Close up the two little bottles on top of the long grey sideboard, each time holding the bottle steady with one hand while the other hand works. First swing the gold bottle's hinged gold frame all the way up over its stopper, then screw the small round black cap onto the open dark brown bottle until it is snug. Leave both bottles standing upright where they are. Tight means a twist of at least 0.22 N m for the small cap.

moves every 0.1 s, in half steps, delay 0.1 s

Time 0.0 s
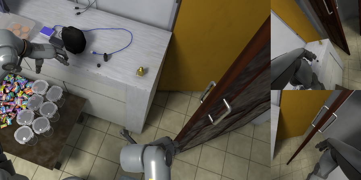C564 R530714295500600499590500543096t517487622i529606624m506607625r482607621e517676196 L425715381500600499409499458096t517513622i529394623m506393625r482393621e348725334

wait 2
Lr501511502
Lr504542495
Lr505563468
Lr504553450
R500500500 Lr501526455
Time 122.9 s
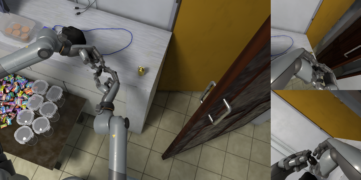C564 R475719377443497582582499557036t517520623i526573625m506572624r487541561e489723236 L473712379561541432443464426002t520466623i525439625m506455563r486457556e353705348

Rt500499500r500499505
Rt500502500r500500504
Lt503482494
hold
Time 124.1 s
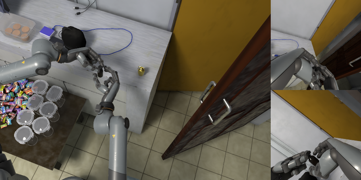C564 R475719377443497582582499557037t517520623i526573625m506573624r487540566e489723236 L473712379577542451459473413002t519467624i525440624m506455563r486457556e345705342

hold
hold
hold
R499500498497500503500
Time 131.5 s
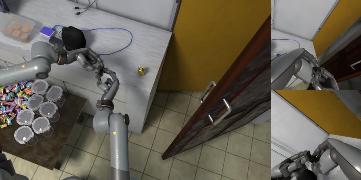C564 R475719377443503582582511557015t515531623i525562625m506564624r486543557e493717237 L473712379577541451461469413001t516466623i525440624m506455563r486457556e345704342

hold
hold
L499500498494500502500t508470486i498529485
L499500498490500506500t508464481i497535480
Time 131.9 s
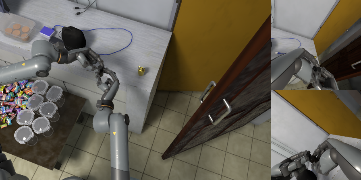C564 R475719377443503582582511556015t515531623i525562625m506564624r486543557e493717237 L473712379576542450462467414001t516465623i525440624m506455564r486457556e346704342

Lt509463481i497536479
L502500499498500501500
Lt511463481
hold
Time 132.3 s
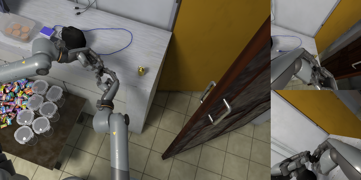C564 R475719377443503582582511556015t515531623i525562625m506564624r486543557e493717237 L473712379575541449463463415001t514465623i525441624m506455564r486457556e346703343

Lt512460478i497537477
L501500502498506501500t512459476i497538475
Rt512548471 L501500502498514501500
L503502503497516500500
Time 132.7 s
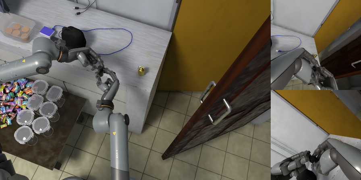C564 R475719377443503582582511556015t515531623i525562625m506564624r486543557e493717237 L473712379574541446460462416000t514465623i525441624m506455564r486457556e347703344

L503502503496516501500
R500498500500500500500 L500500500498510501500
hold
L499500498
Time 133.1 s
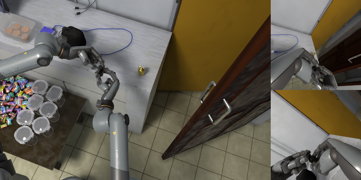C564 R475720377443503582582511556015t517530623i525562625m506563624r486543557e492717237 L473712379569541440453461421001t515465623i525441624m506455564r486457556e350703346

hold
L500502500500502500500t512457474i497540473
L501502502498510501500t513456473i497541472
L503500503498518501500
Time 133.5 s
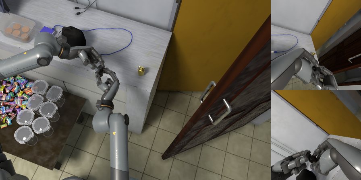C564 R475720377444503582582511556015t517530623i525562625m506562624r486543557e492717237 L473712379567541438451460422001t515465623i525440624m506455564r486457556e350703346

L503500500498514501500e516494512
hold
L499500498
hold
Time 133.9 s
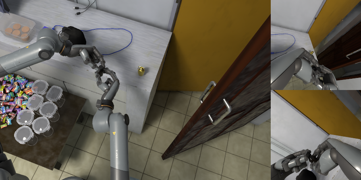C564 R475720377444503582582511556015t518530624i525562625m506562624r486543557e492717237 L474712379563541434447460425001t516465623i525440624m506455564r486457556e352702348

Rm500478489 L500500500499502498500t511455471i497542470
L501502502499512498500
L503502503500518497500
L501500502502514499500t512455471i497543469
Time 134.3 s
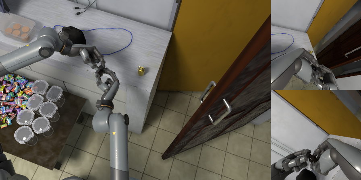C564 R475720377444503583582511556015t518530624i525562625m506562624r486543557e492717237 L474712379559539429442460429000t516464623i525440624m506455564r486457556e354703349

L500500500
hold
hold
R499498498 Lt509464482i498535480
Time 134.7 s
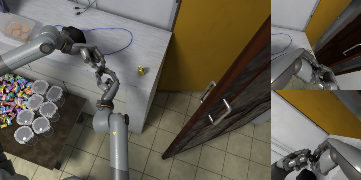C564 R475720377443503582582511556015t518530624i525562625m506562624r486543557e492717237 L474712379557540428440460431000t517464623i525440624m506455564r486457556e355703350

Rt507549471 Lt503487496i499513495
Lt500501500i500499500
Li500498500
Lt500500499i500498500
